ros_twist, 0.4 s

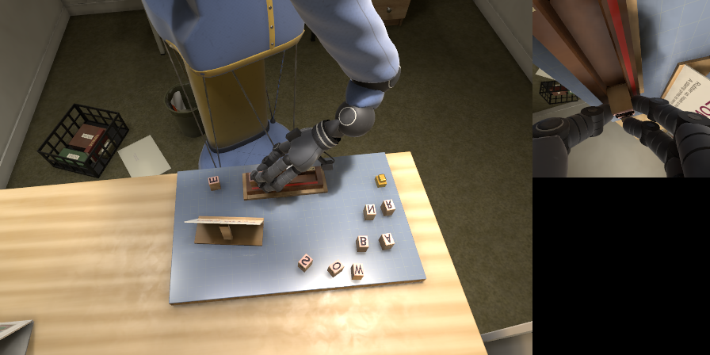R 535 -166 878, -30 -67 -68, 77 -59 25, 14, tips 0 -20 177, 15 21 178, -15 13 175. Camera 944 -335 1572, -48 21 -85, 46 89 -4

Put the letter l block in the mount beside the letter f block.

twist: {linear: {x: -0.002, y: 0.002, z: -0.006}, angular: {x: 0.00, y: 0.00, z: 0.00}}
gripper: {position: 0.000}
thumb: {thumb_x: 0.000, thumb_y: 0.004, thumb_z: -0.001}
index: {index_x: 0.000, index_y: -0.003, index_z: 0.000}
middle: {middle_x: 0.000, middle_y: -0.004, middle_z: -0.001}
